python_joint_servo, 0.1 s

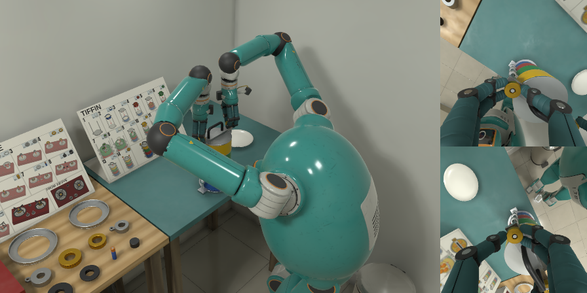R joints 137 74 -82 123 125 -92 -57, 345 -150 1108, 0 -1 -100, -71 71 -1, 20, tips 0 -19 145, 12 18 146, -12 18 146. L joints 128 42 -69 99 -65 97 12, 391 -15 1106, 1 -1 -100, 23 -97 1, 19, tips 0 19 145, 12 -17 146, -12 -18 146. Torso joints 437. Base. Camera -191 1120 1945, 34 -75 -57, -91 -41 0
right.servo_j([2.387, 1.297, -1.437, 2.145, 2.185, -1.601, -1.001])
right.gripper.move(0.020)
right.move_thumb(0.000, -0.019, 0.145)
right.move_index(0.012, 0.018, 0.146)
right.move_middle(-0.012, 0.018, 0.146)
left.servo_j([2.235, 0.728, -1.211, 1.727, -1.142, 1.700, 0.215])
left.gripper.move(0.019)
left.move_thumb(0.000, 0.019, 0.145)
left.move_index(0.012, -0.017, 0.146)
left.move_middle(-0.012, -0.018, 0.146)
torso.move(0.437)
base.move(0.000, 0.000, 0.000)

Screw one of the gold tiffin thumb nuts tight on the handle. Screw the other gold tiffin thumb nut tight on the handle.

right.servo_j([2.371, 1.296, -1.419, 2.145, 2.180, -1.608, -1.076])
right.gripper.move(0.021)
right.move_thumb(0.000, -0.020, 0.145)
right.move_index(0.012, 0.020, 0.146)
right.move_middle(-0.012, 0.020, 0.146)
left.servo_j([2.244, 0.729, -1.223, 1.726, -1.137, 1.693, 0.296])
left.gripper.move(0.021)
left.move_thumb(0.000, 0.020, 0.145)
left.move_index(0.012, -0.019, 0.146)
left.move_middle(-0.012, -0.019, 0.146)
